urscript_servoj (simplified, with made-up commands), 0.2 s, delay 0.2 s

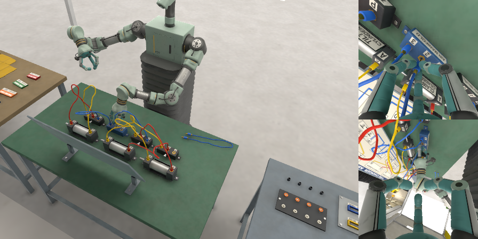R joints 42 56 -5 112 -114 112 30, 464 -279 351, 31 70 -64, -91 41 0, 28, tips 0 -22 133, 19 11 133, -19 11 133. L joints 52 -1 -58 80 65 -111 76, 570 -79 76, 36 -13 -93, -87 31 -38, 9, tips 0 11 145, 11 -6 146, -13 -7 146. Torso joints 439. Base. Camera 1383 710 1234, -64 -28 -71, -45 89 6
right: servoj([0.7300, 0.9699, -0.0819, 1.9547, -1.9978, 1.9627, 0.5260])
right: rq_move(205)
right: set_thumb([0.000, -0.022, 0.133])
right: set_index([0.019, 0.011, 0.133])
right: set_middle([-0.019, 0.011, 0.133])
left: servoj([0.9001, -0.0229, -1.0086, 1.3991, 1.1345, -1.9406, 1.3290])
left: rq_move(239)
left: set_thumb([0.000, 0.011, 0.145])
left: set_index([0.011, -0.006, 0.146])
left: set_middle([-0.013, -0.007, 0.146])
set_torso([0.439])
set_base([0.000, 0.000, 0.0000])

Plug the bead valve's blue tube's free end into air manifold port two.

right: set_index([0.019, 0.010, 0.133])
left: servoj([0.8860, -0.0229, -1.0188, 1.3775, 1.1028, -1.8959, 1.3023])
left: rq_move(215)
left: set_thumb([0.000, -0.009, 0.134])
left: set_index([-0.024, 0.008, 0.117])
left: set_middle([0.022, 0.007, 0.118])
